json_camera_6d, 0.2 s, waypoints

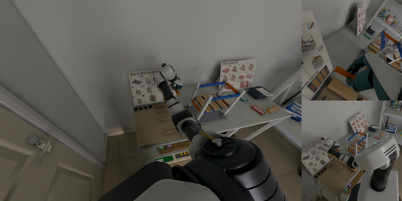R 194 -97 805, -3 59 81, 96 -22 20, 7, tips 15 36 124, 24 58 126, 6 58 126, -10 42 56, -22 42 51. Base. Camera 712, 0 -70 -71
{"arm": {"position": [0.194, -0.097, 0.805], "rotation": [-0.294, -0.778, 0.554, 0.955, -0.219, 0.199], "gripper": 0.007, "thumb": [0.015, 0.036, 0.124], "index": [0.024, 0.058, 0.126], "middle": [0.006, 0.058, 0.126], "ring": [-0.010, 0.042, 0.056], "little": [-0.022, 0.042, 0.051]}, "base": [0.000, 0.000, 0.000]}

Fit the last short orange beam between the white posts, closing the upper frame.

{"arm": {"position": [0.194, -0.098, 0.806], "rotation": [-0.294, -0.779, 0.553, 0.955, -0.220, 0.198], "gripper": 0.000, "thumb": [0.017, 0.053, 0.119], "index": [0.022, 0.050, 0.123], "middle": [0.006, 0.049, 0.122], "ring": [-0.010, 0.041, 0.057], "little": [-0.021, 0.041, 0.052]}, "base": [-0.010, 0.025, -0.048]}
